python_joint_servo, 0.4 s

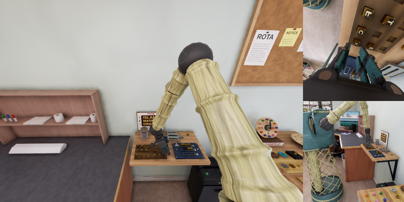R joints 132 7 8 115 -57 -39 157, 636 -280 58, -9 -36 -93, 97 -25 0, 27. Torso joints 716. Base. Camera 139 -25 728, 88 -24 -41, -26 -96 0
arm.servo_j([2.303, 0.122, 0.141, 2.007, -0.992, -0.682, 2.740])
arm.gripper.move(0.027)
torso.move(0.716)
base.move(0.000, 0.000, 0.000)

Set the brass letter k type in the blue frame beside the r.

arm.servo_j([2.277, 0.078, 0.109, 1.998, -0.959, -0.629, 2.727])
base.move(0.000, 0.000, -0.001)
